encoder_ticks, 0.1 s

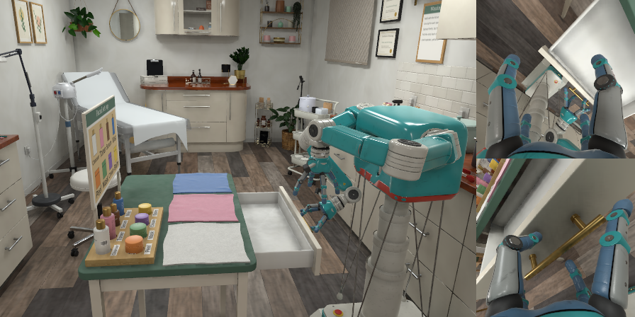R joints 88 -3 -123 104 26 -97 -30, 380 -2 746, 86 1 -51, -51 1 -86, 54, tips 0 -36 124, 94 0 110, 0 32 123, -95 0 110. L joints 81 61 -64 111 -84 94 68, 429 216 965, 0 -1 -100, 100 0 0, 126, tips 0 73 123, 73 0 123, 0 -73 123, -73 0 123. Torso joints 399. Base. Camera 838 1331 1426, -12 -95 -29, -99 12 2
3045,2016,645,3229,2344,941,1708,54,0,-36,124,94,0,110,0,32,123,-95,0,110,2969,2740,1321,3316,1091,3114,2823,126,0,73,123,73,0,123,0,-73,123,-73,0,123,399,0,0,2048

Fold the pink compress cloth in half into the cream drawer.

3060,2034,672,3265,2370,947,1694,50,0,-33,124,97,0,107,0,32,123,-97,0,108,2969,2740,1321,3316,1091,3114,2823,126,0,73,123,73,0,123,0,-73,123,-73,0,123,399,0,0,2048
